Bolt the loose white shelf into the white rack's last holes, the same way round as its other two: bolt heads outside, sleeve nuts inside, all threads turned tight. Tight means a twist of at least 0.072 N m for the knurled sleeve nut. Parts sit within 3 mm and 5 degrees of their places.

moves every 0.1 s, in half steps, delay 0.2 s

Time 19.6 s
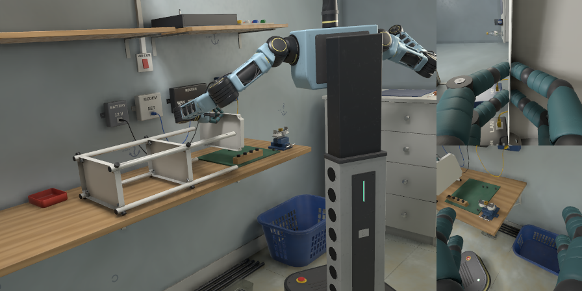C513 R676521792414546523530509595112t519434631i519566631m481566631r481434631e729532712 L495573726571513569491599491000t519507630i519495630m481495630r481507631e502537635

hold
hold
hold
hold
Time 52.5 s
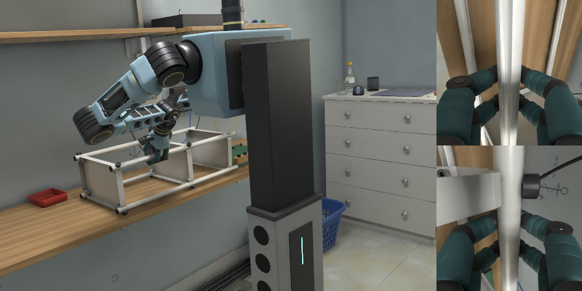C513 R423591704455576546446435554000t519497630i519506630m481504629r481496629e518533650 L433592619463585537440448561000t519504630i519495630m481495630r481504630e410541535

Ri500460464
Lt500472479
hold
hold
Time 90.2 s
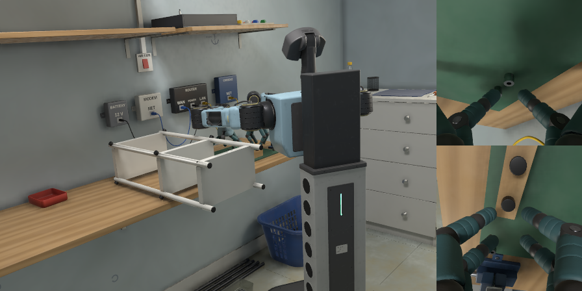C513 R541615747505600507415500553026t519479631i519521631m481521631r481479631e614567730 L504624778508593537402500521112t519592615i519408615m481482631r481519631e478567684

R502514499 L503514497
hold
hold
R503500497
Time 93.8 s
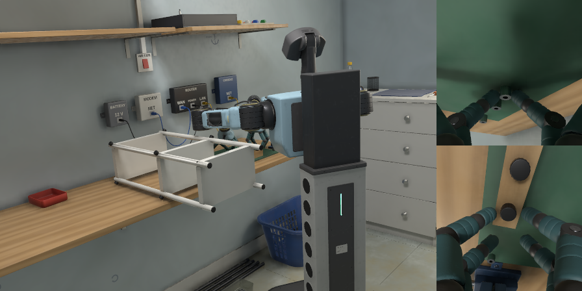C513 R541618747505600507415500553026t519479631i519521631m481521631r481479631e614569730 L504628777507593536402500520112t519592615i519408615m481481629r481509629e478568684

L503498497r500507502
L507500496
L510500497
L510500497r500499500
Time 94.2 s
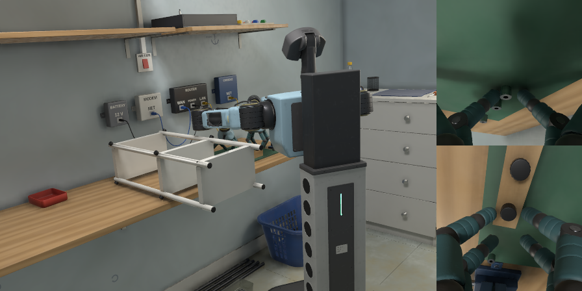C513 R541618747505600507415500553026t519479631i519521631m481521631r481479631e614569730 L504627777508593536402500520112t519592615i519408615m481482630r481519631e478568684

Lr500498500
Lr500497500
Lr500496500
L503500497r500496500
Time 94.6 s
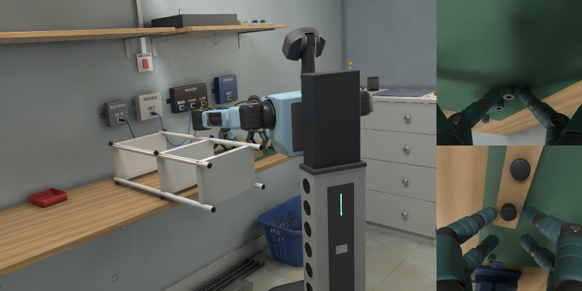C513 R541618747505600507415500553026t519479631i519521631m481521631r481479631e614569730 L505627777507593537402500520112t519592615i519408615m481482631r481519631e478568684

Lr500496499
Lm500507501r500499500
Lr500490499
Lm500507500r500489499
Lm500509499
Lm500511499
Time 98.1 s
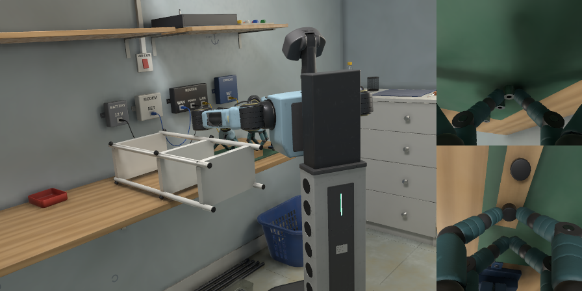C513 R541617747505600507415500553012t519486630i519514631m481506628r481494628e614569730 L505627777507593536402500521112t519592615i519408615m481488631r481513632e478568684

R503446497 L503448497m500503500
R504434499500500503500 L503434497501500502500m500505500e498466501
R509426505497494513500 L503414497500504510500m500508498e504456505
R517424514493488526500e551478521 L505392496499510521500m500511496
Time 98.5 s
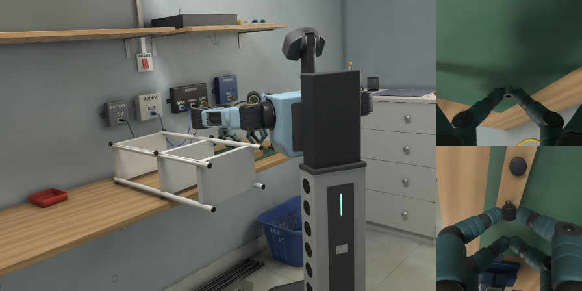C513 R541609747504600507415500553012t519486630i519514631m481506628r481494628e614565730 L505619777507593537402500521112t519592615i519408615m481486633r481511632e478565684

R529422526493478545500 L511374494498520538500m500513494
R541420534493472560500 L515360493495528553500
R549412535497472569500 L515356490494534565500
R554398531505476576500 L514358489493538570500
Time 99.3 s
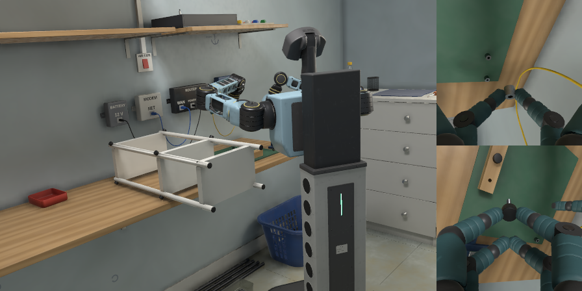C513 R552579754443582505423444532012t519486630i519514631m481506628r481494628e647568735 L507580775466587536428451549112t519592615i519408615m481489631r481514633e486543688

R528434500512500534500 L504414483487540570500
R513464500 L502428483486538568500
L500446484487534560500
L500460487490526547500
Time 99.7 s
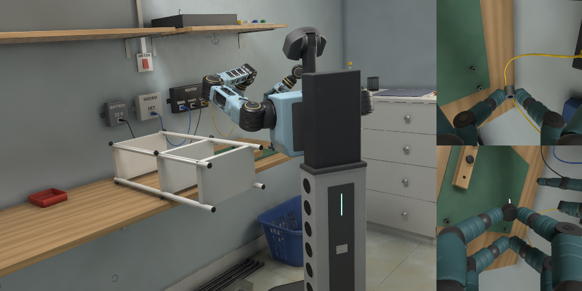C513 R556569755429569511435429528012t519486630i519514631m481506628r481494628e658571733 L507568773447575540457435563112t519592615i519408615m481489631r481514633e492535689

L500476490494518531500
L501486494
hold
hold
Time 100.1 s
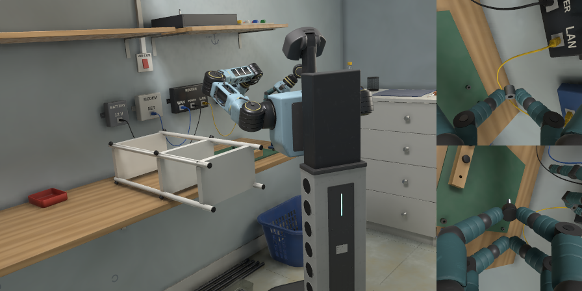C513 R556568755428569511436429527012t519486630i519514631m481506628r481494628e658571733 L507563772437564544479432570112t519592615i519408615m481489631r481514633e493532688

hold
hold
hold
R499498496 L499500496
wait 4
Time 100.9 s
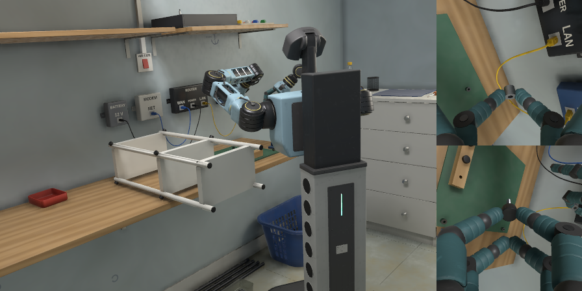C513 R556568754428569510435429527012t519486630i519514631m481506628r481494628e658571733 L507563772437564545480431570112t519592615i519408615m481489631r481514633e493532688

B496501505
B485502519
B469502537
B456503553
B449503560
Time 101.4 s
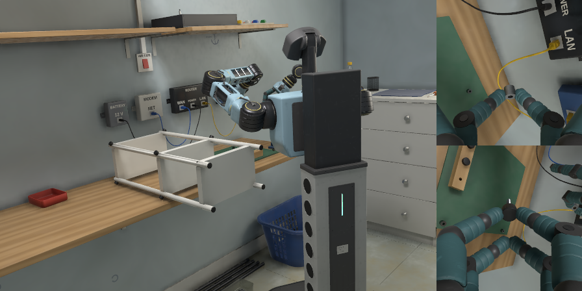C513 R551569749428569506434429525012t519486630i519514631m481506628r481494628e654571731 L501564763435564541477432569112t519592615i519408615m481489631r481514633e491532677

B451503558
B460503548
L500504510 B475502531
B490501514
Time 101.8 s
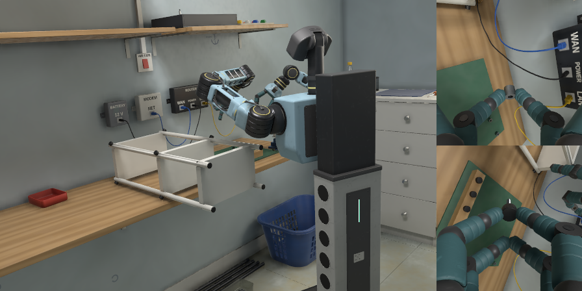C513 R538567719428569496431429513012t519486630i519514631m481506628r481494628e642571721 L486562726429564531466431564112t519592615i519408615m481489631r481514633e490532642

B499504512
B502510523
B501516540
B499522553
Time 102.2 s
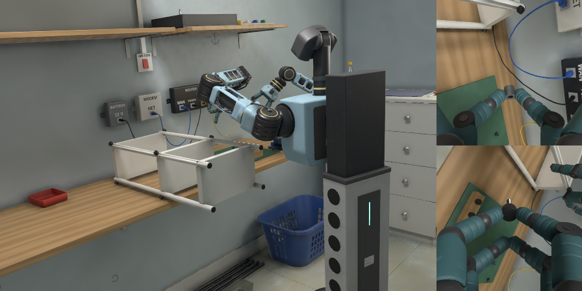C513 R534568717428569492431429511012t519486630i519514631m481506628r481494628e636571720 L483563721428564528464432563112t519592615i519408615m481489631r481514633e488532634

B497527564
B497530572
B497531577
B497531579
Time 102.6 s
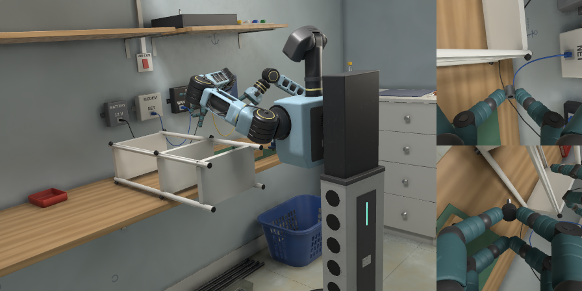C513 R506568696431569479430429498012t519486630i519514631m481506628r481494628e608571720 L454563691424564514453431555112t519592615i519408615m481489631r481514633e477532609

B497531577
B498529572
B498526563
B499521553
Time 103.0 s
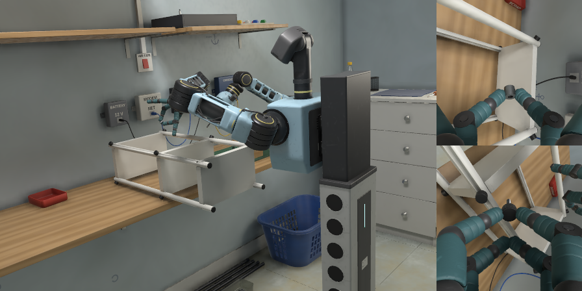C513 R481568671436569466432429484012t519486630i519514631m481506628r481494628e573571712 L432563656423564499443431545112t519592615i519408615m481489631r481514633e469532576

B499516540
B500510525
hold
hold
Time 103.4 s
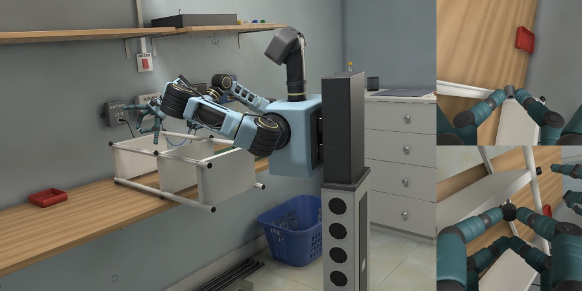C513 R466568648442569458434429474012t519486630i519514631m481506628r481494628e555571705 L419563626424564488437431536112t519592615i519408615m481489631r481514633e468532557

R505500503498500501500t500511496i500479490
hold
hold
R499498496
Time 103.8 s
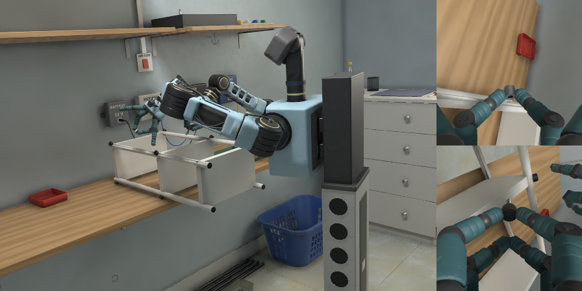C513 R467568649441569457435429475012t519486630i519514631m481506628r481494628e554571705 L419563627424564488437431536112t519592615i519408615m481489631r481514633e468532557

hold
hold
hold
hold
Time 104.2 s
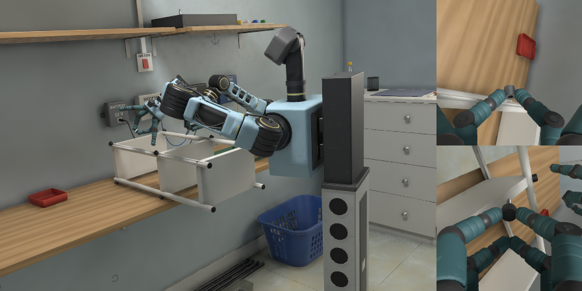C513 R466568649441569457435428475012t519486630i519514631m481506628r481494628e554571705 L419563627424564488437431536112t519592615i519408615m481489631r481514633e468532557

R501500504502496512500 L506486498492506506500
R501500514502492524500 L510472497482514512500
R503500526504488546500 L516458494467526522500
R508496535505486563500 L521452491454536530500
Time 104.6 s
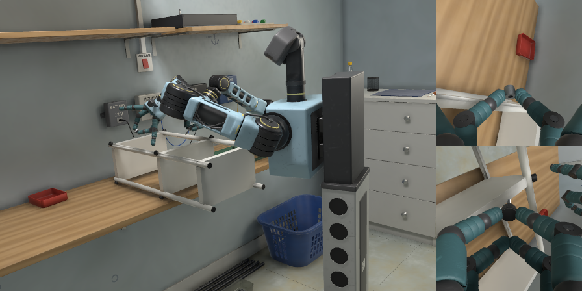C513 R466568650438565456440425473012t519486630i519514631m481506628r481494628e556572706 L420561626421560488441431542112t519592615i519408615m481489631r481514633e468531557

R513490538507486575500 L524460488445542534500
R518482537509488580500 L524476485443546534500
R524478535512492581500 L524496483441550533500
R529474536515498581500 L523512481442552530500
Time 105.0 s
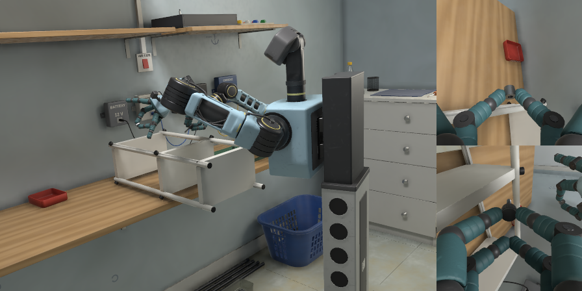C513 R467566655421539453475409466012t519486630i519514631m481506628r481494628e569581709 L423554625410542493465438571112t519592615i519408615m481489631r481514633e470527553

R537474532518502581500 L523526478441552525500
R542476533522506580500 L525534477440552521500
R547480532526510579500 L529538476440552515500e506492438
R549484532529516577500 L532538476439554511500
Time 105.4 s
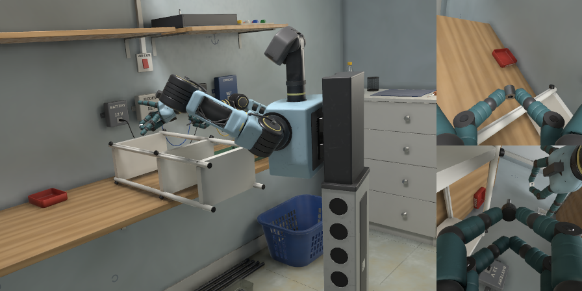C513 R471562660411512455509409459012t519486630i519514631m481506628r481494628e586587710 L426557623405530506492458591112t519592615i519408615m481489631r481514633e470525545

R552492532533518571500 L535532474440556505500
R555500530536520569500 L541526471442558499500
R558512527539522564500 L549516468444558489500
R560522526544526560500 L556506467448558481500
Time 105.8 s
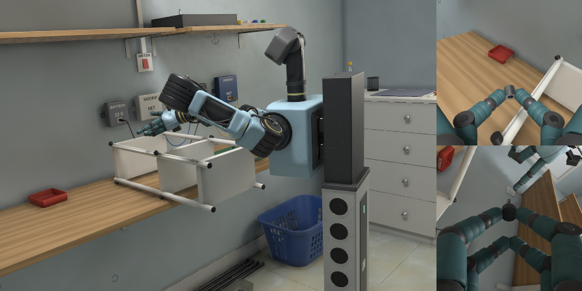C513 R480560667409480463539430440012t519486630i519514631m481506628r481494628e600587708 L431563619409531527526493596112t519592615i519408615m481489631r481514633e472524533

R564532525548528556500 L562496465452558470500
R566542526552532553500 L566490464457556463500e537514403
R570554523555532551500 L572488464463554455500e535516417
R572564519558534548500 L577488468470548447500
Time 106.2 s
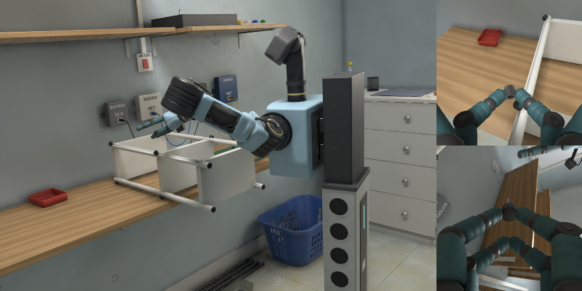C513 R489563670412464468546457422012t519486630i519514631m481506628r481494628e611590704 L439564614423549539550511586112t519592615i519408615m481489631r481514633e476526517

R577572512561534546500 L584492473475544441500
R582580505561534546500 L588496477475540435500
R587586496561532546500 L591504485473534429500
R591592485561530546500 L593510494470528426500
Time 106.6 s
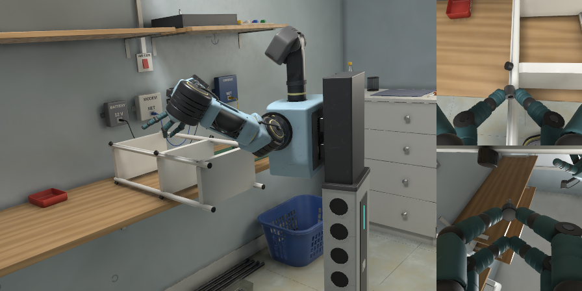C513 R500573672417453470536495407012t519486630i519514631m481506628r481494628e621592698 L452563610451574545572506569112t519592615i519408615m481489631r481514633e480528509

R595596471559530550500 L592514505466522424500
R597602457557530551500 L591516513465516423500e477470573
R595608443556530555500 L587516521462512422500
R591612431551530556500 L582516528462508422500
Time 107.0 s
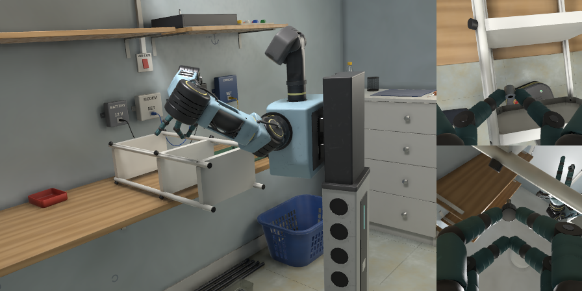C513 R516589668427441466514536408012t519486630i519514631m481506628r481494628e628595690 L468566609493594533579485559112t519592615i519408615m481489631r481514633e477526514

R583620422550530558500 L579516533462506422500
R572626418547528557500 L576518536465504423500
R561634416546528553500e467580421 L569530534469504430500
R551640417545526551500 L561544527476502442500
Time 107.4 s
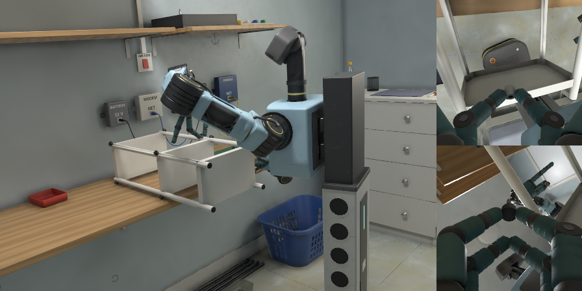C513 R528604658438432461488557419012t519486630i519514631m481506628r481494628e630606677 L479569613528595516573469561112t519592615i519408615m481489631r481514633e473524529

R543646420544524547500 L549570519485502460500e476530546
R537646426543522543500 L539594510492500478500
R529640432539518535500 L533612502497500490500
R522622438535514530500 L529620497499500496500
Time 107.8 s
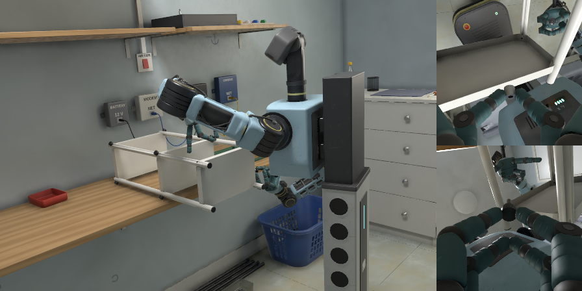C513 R536626647450428452462568437012t519486630i519514631m481506628r481494628e622617666 L488578617551586505564458564112t519592615i519408615m481489631r481514633e469528538

R505576447525510521500 L527620498e482538510
R489530452516506513500 L528618500502500499500e483536514
R480494462 L533606506505500496500e485534520
R479480471 L540592511508500494500
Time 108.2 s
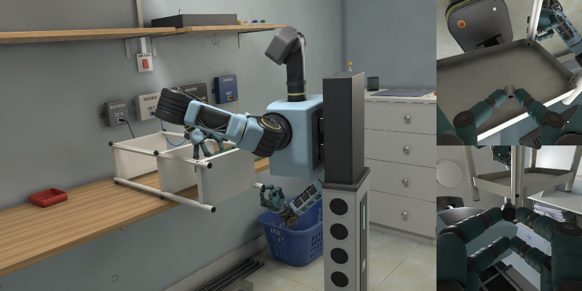C513 R538640638456429445448570451012t519486630i519514631m481506628r481494628e614623660 L492596617553585504563457565112t519592615i519408615m481489631r481514633e466534540

R485482481 L549572519510502490500
L556556527513502487500
L559546531514502486500
L562540535514500486500
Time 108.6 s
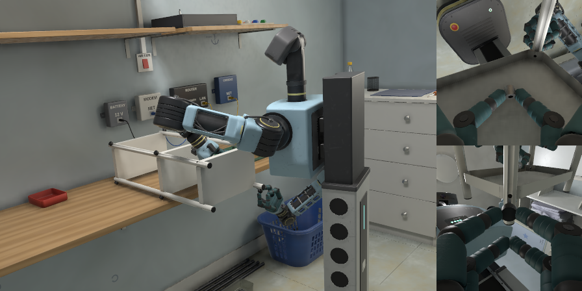C513 R535638634456430444448571452012t519486630i519514631m481506628r481494628e614624659 L500610620558581507561450562112t519592615i519408615m481489631r481514633e463540543

L562538535514500483500
L561536533514500483500
L553532529514502486500
L542524523511500488500
